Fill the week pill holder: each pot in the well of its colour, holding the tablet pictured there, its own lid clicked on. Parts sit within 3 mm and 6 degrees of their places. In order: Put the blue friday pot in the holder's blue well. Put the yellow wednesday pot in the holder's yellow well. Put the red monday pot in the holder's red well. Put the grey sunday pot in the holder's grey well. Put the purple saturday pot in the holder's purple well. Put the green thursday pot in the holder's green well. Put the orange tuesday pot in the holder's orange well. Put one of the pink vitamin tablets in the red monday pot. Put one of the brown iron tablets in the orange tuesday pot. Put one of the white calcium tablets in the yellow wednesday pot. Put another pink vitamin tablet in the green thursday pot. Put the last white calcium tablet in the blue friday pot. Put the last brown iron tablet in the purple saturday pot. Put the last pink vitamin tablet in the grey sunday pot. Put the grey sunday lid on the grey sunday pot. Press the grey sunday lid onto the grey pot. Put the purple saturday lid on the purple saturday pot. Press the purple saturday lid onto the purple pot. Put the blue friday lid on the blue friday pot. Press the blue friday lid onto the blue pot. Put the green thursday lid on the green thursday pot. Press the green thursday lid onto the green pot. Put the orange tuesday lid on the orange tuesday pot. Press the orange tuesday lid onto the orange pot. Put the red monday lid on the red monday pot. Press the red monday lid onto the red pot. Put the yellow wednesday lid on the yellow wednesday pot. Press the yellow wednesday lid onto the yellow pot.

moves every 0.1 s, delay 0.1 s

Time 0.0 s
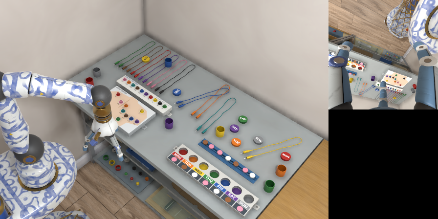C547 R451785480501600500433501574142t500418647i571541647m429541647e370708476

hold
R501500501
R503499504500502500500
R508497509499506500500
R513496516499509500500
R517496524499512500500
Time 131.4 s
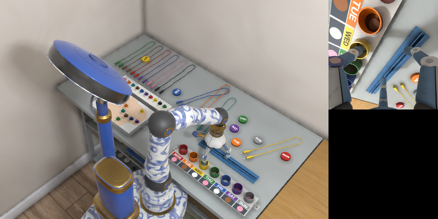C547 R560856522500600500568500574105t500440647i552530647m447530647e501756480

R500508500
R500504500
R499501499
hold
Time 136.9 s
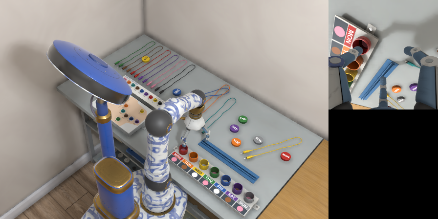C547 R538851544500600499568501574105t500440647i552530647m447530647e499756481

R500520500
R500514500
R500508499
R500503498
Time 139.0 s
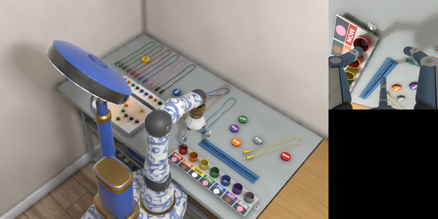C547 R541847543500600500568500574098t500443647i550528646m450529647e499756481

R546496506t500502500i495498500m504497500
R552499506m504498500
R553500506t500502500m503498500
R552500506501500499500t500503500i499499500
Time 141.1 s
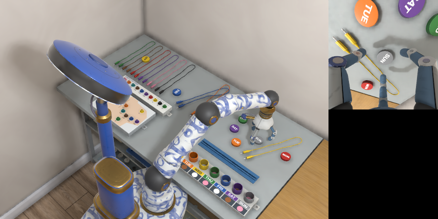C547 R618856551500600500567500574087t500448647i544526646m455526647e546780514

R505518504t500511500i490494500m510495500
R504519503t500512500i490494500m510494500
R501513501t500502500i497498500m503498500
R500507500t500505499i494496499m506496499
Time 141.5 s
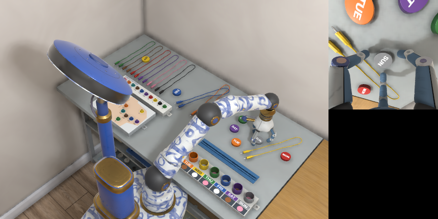C547 R619862552500600500567500574067t500459647i536521647m464521647e548783516

Rt500503500i497499500m503498500
Rt500504500i496498500m505498500
Rt500504499i494497499m506497499
Rt500505499i492496499m508496499
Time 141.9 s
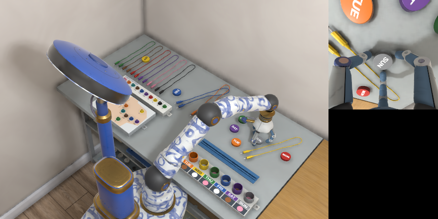C547 R619863552501600500567499574061t500462646i534519646m466519646e548783516

Rt500510498i487493497m513493497
Rt500512497i485491495m516491495
Rt500512497i486492495m514492495
Rt500511497i488493496m512493496
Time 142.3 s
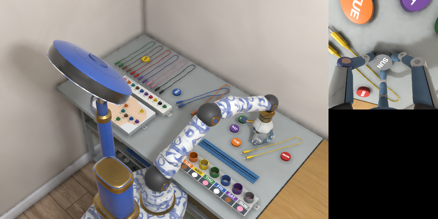C547 R619863552500600500567500574042t500469645i524514644m476514644e548783516

hold
Rt500511497
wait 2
R500490500
R500478499
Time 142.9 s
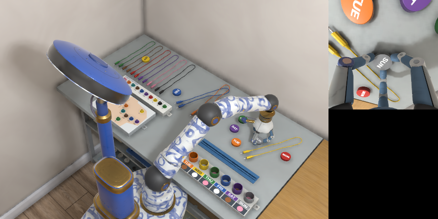C547 R619862552500600500567500574041t500470645i524514645m476514644e548783516

R497465490500500499500
R494461479
R490469465500500498500
R487482455
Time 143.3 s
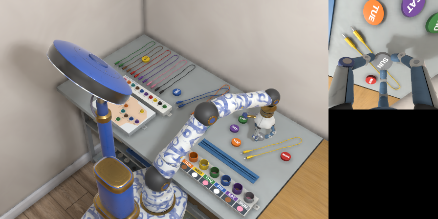C547 R617848543502600500567498574041t500470645i524514645m476514645e542775509

R485492451499500498500
R484497449499500498500
R484499448499500498500
R485499449499500498500
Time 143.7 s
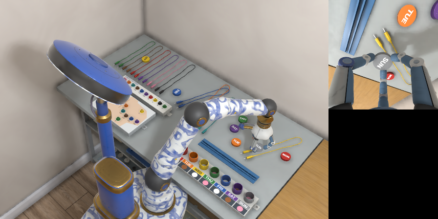C547 R610846522506600500567496574041t500470645i524514645m476514645e531765498

R485499450
R485500449499500499500
R485499449499500498500
R485499450499500498500
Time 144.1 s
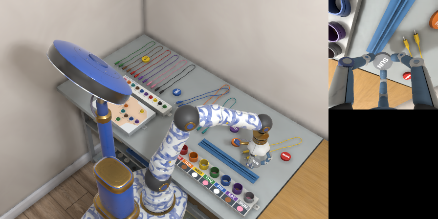C547 R603846500509600499567495574041t500470645i524514645m476514645e521759489

R485499449499501498500
R485500450499501498500
R486499454499500498500
R488499459
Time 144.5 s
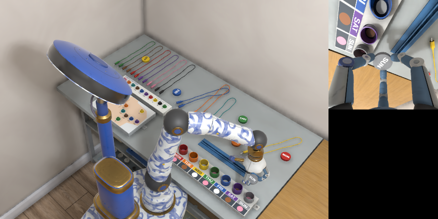C547 R597845479512599499567493574041t500470645i524514645m476514645e512757481

R491500468499500499500
R493500477
R496500489499500499500i489492495m511492496
R499499496
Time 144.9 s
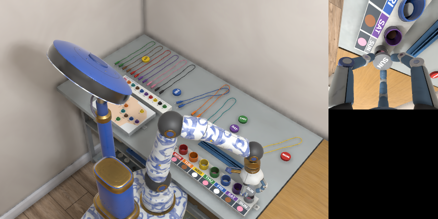C547 R594845469514599498567492574041t500470645i524514645m476514645e508756479

hold
hold
hold
R501506500
R501512499500500501500
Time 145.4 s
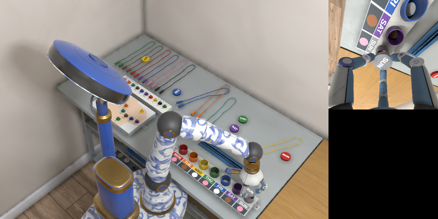C547 R594846469514599497567492574041t500470645i524514645m476514645e509756479

R500513499
R500510500
R500506500
R500504500
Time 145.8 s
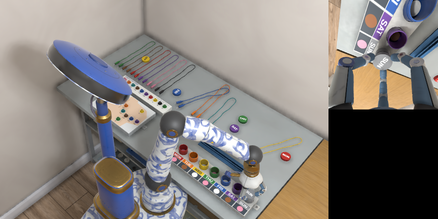C547 R594851469513599497567493574041t500470645i524514645m476514645e511757480

R501502499
R503502499500500501500
R503502500501500504500
R502502500501500506500
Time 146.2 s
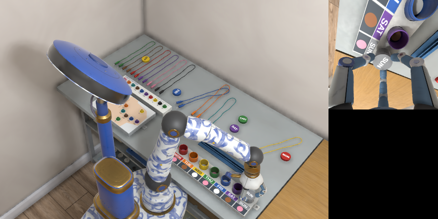C547 R594852469512599498567494574041t500470645i524514645m476514645e512757480

R502503500501500508500
R502503500502500509500
R502502500502500506500
hold
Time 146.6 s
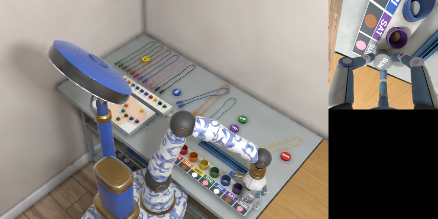C547 R595853469500600500568500574041t500470645i524514645m476514645e520759482

hold
hold
Rt500508498i491494497m508493497
Rt500503499i497498499m503498499
Rt500499500i501500500m500501500
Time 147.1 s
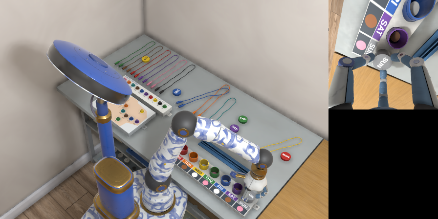C547 R595853469500600500568500574042t500469646i524514645m475514645e521759482

Rt500499500i501501500m499501500
Rt500498500i502501500m499501500
Rt500498500i502501500m498501500
hold
Ri503502500m497501500
Rt500499501i503502501m497502501
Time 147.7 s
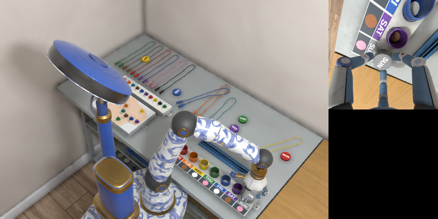C547 R595853469500600500568500574049t500466646i527516645m473516645e521759482

Rt500498501i503502501m496502501
Ri503502501
hold
Rt500499500
R500499500
R500492500
R501486501499500500500
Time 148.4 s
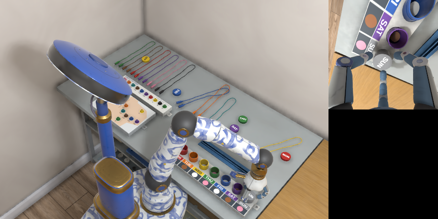C547 R595852469500600500568500574056t500464647i531518646m469518646e521759482

R505488506
R510494511
R512500514
R512503514
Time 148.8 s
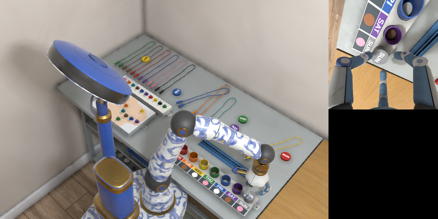C547 R598848472500600499568500574056t500464647i531518646m469518646e522759483

R508507509
R503512503
R499513500
R500516501
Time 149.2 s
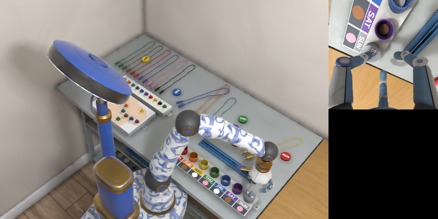C547 R600851474500600499568501574055t500465645i531518646m469518646e525760485

R501515502t500498502
R501513502t500497503
R501504502503500499500
R501495502t500497504
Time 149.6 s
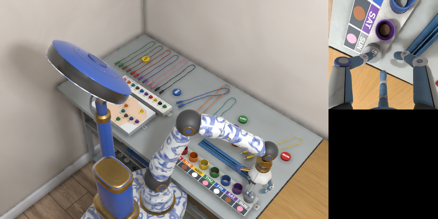C547 R600851474498600497568504573055t500465645i531518646m469518646e526761485

R500494501t500497503
Rt500499501
Rt500501499
hold
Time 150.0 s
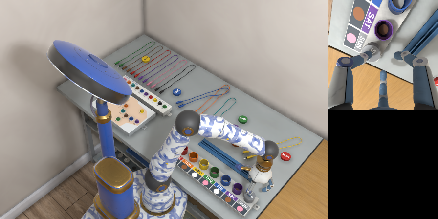C547 R600850475499600499568501574057t500462648i531518646m469518646e524760484

R500498501t500499499i502501500m498501500
R499494508t500493499i507504500m493504500
R498490519t500488499i511506500m488507500
R496491534500499500500t500487500i512507500m488507500
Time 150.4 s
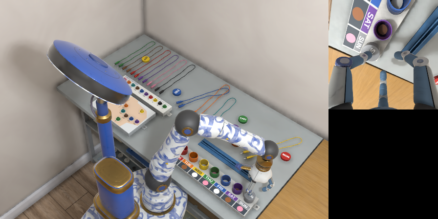C547 R600848477500600500568500574065t500459647i535520646m465520646e523760485

R494495547
R493498554500498500500
R494499554500498500500
R494500554500498500500
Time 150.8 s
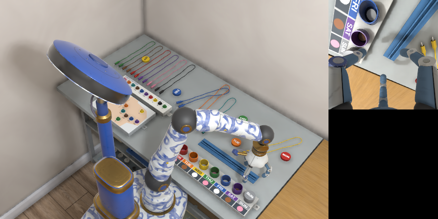C547 R598846494500600499567501575087t500448647i545526646m456526646e521759487

R493501553500498500500
R493500553501498500500
R494500555501498500500
R494500554501497500500
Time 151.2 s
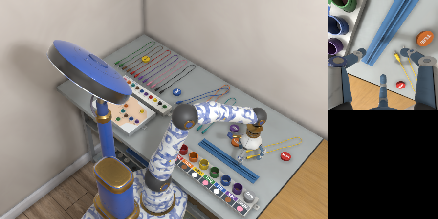C547 R596846520500600499564501577088t500448647i545526646m455526646e523761495

R493500554
R493500554500498500500
R494500554500498500500
R494501553501498500500
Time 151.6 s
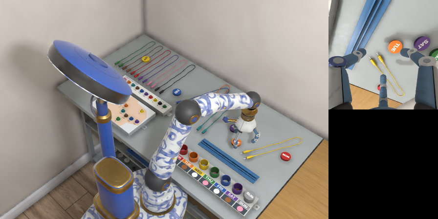C547 R593846543500600499562501579088t500448647i545526646m455526646e527765504

R494504552501498500500
R494511547501498500500
R496519538501498500500
R497521523501498500500
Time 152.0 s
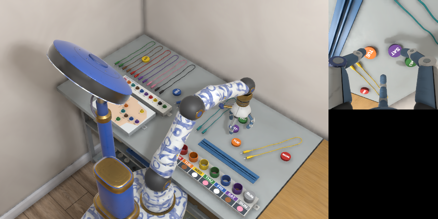C547 R591849565499600499559501580088t500448647i545526646m455526646e531771515

R499519510
R499512502
R500504500500499499500
hold
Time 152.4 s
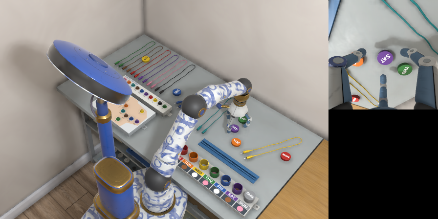C547 R591856569499600499558501581088t500448647i545526646m455526646e532773517

hold
hold
R503509502501500500500t500506500i495497500m505497500
R505518504t500511500i490494500m510494500
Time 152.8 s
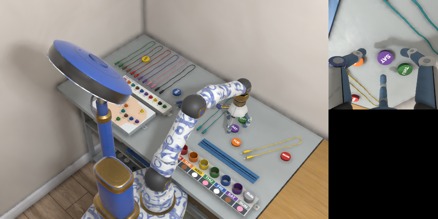C547 R591857569500600500557500582086t500449647i544526646m456525646e532773517

R505519503t500512500i489494500m511494500
R502513501t500502500i497498500m503498500
R500507500t500507499i492495499m508495499
Rt500503500i497498500m503498500
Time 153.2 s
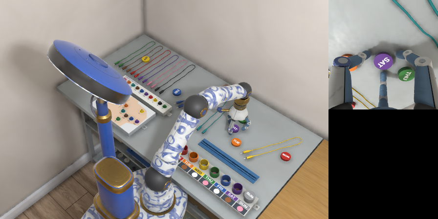C547 R592863570500600500557500582066t500459647i536520646m465520646e534775519

Rt500506499i494497499m506497499
Rt500510498i488493497m513493497
Rt500502500i499499501m501499501
Rt500505501i497498502m502499502
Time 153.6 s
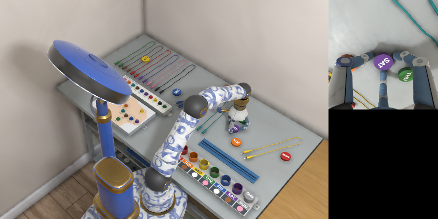C547 R592863570500600500557500582047t500467645i527515645m473515645e534775519

Rt500508501i499499502m501499502
Rt500504500i498499501m502499501
Rt500502500i496498500m503498500
Rt500503499i496498499m504498499
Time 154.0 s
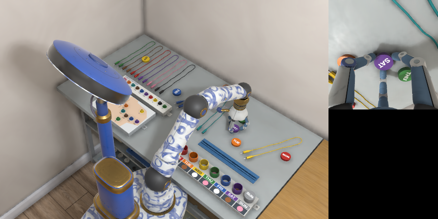C547 R592863570500600500557500582044t500471647i526515646m473515646e534775519

Rt500509498i490495497m510495497
Rt500514495i484491494m516491494
Ri484491493m516491493
hold
hold
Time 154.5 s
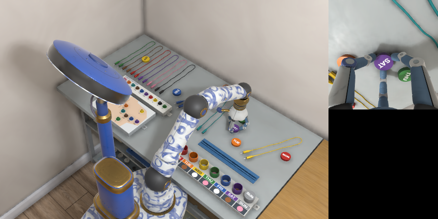C547 R592863570500600500557500582041t500473646i525515646m475515646e534775519

R500489500m515491494
R500476497
R499464487
R498461475500500499500
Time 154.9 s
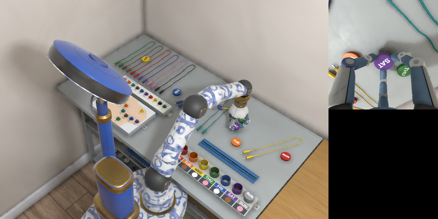C547 R592854568500600500557500582041t500473646i525515646m474515646e532772516

R497470460500500498500
R495485450500500498500
R495494446500500498500
R495498444
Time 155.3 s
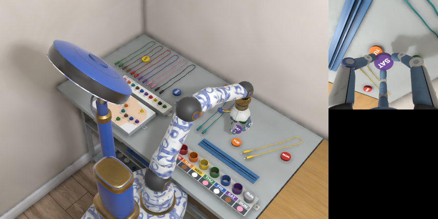C547 R590846549504600501557497582041t500473646i525515646m474515646e523763502

R495499444499500498500
R494499444499500498500
R494499444499500498500
R495500444499500498500
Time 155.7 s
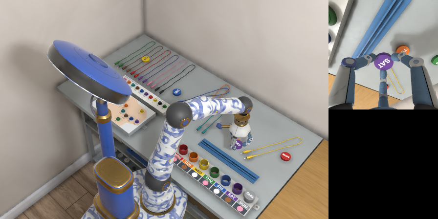C547 R588846525507600501557495582041t500473646i525515646m474515646e514758490

R495500445499500498500
R495499445499500498500
R495499444499500498500
R495499445499500498500
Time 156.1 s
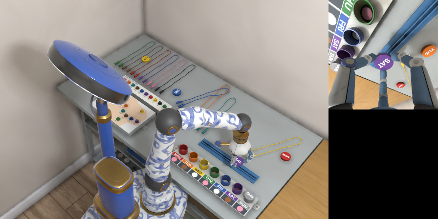C547 R585845501510599501557494582041t500473646i525515646m474515646e505756481

R496499449
R496500454499501499500
R497500465499500498500i485490494
R498499475499500498500
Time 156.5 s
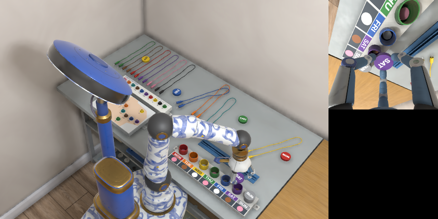C547 R583845482513599500557492582041t500473646i525514646m474515646e498756476

R499499487
hold
hold
hold
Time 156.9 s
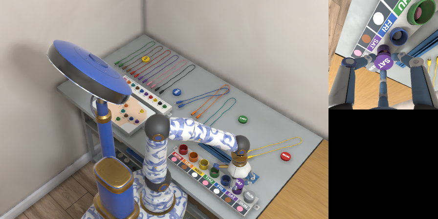C547 R583845478514599500557493582041t500473646i525514646m475515646e497756475

hold
R500506501499500499500
R499512501
R499512501499500499500
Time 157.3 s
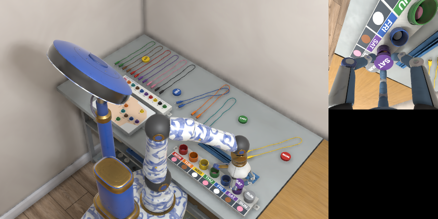C547 R583848479514599499557493582041t500473646i525514646m475515646e498756475

R499510500
R500507500
R500504500
R502502500
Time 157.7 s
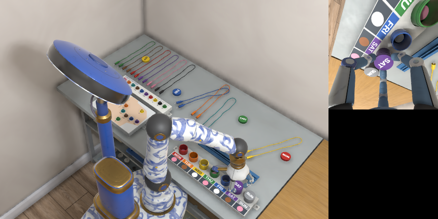C547 R583851479515599498557493582041t500473646i525514646m475515646e499756476

R503502500501500501500
R503502500501500504500
R502502500501500506500
R501503500500500508500
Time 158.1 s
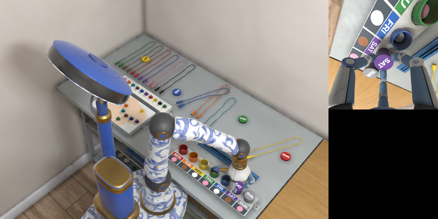C547 R583852479510599499557495582041t500473646i525514646m475515646e503756478

R501503499500500509500
R501501499501500506500
hold
hold
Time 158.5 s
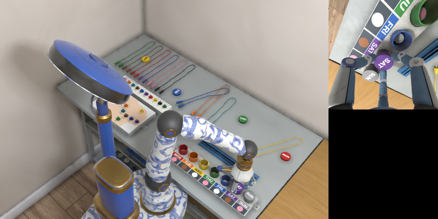C547 R583853478502600500557499582041t500473646i525514646m475515646e508756480

R500500500
Rt500509497i488493496m511493496
Rt500503499i496498499m504497499
Rt500499500i501500500m499500500
Rt500499500i501500500m499501500
